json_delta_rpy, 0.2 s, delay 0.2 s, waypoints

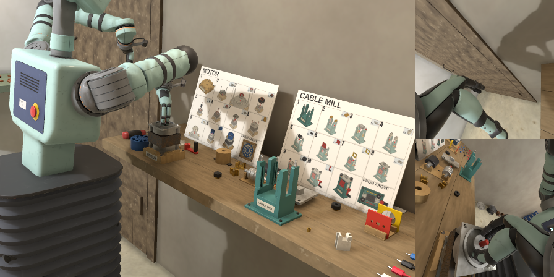R 423 8 138, -2 0 -100, -57 -82 1, 29, tips 13 19 104, 18 60 105, 3 60 105. L 484 351 262, 0 0 -100, -56 -83 0, 81, tips 13 10 103, 18 -89 104, 3 -90 105. Base. Camera -532 -1280 612, 64 70 -32, 75 -66 6

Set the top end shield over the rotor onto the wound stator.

{"right": {"position": {"x": -0.4, "y": -0.1, "z": -4.0}, "rotation": {"roll": 0.0, "pitch": -0.1, "yaw": 0.5}, "grip": 0.38, "thumb": {"thumb_x": 0.1, "thumb_y": -1.6, "thumb_z": 0.0}, "index": {"index_x": 0.1, "index_y": 1.7, "index_z": 0.1}, "middle": {"middle_x": -0.1, "middle_y": 1.6, "middle_z": 0.0}}, "left": {"position": {"x": -0.3, "y": -0.3, "z": 0.3}, "thumb": {"thumb_x": -0.1, "thumb_y": -0.1, "thumb_z": 0.0}, "index": {"index_x": 0.0, "index_y": 0.1, "index_z": 0.0}, "middle": {"middle_x": 0.0, "middle_y": 0.1, "middle_z": 0.0}}, "base": {"forward": 0.0, "left": 1.0, "turn_left": 0.0}}
